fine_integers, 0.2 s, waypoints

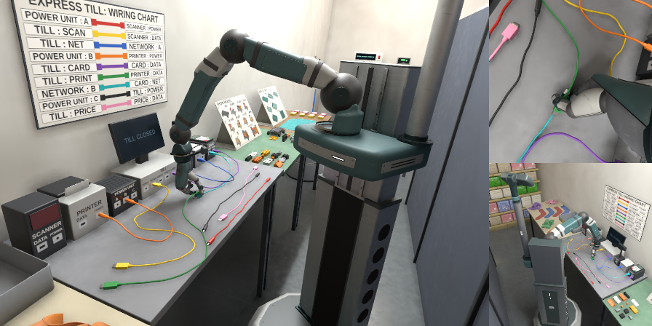R 343 -379 817, -62 -11 -77, 73 27 -63, 0, tips 50 47 115, 20 44 119, 5 37 70. Base. Camera 757 590 1343, -51 -78 -36, -85 53 5
34328,-37867,81736,-15252,-20923,6703,0,4989,4746,11461,2021,4387,11932,543,3660,7033,0,0,0

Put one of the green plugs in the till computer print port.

34331,-37873,81427,-15248,-20932,6710,0,4589,4746,11561,1954,4412,11927,524,3666,7027,15,0,-3
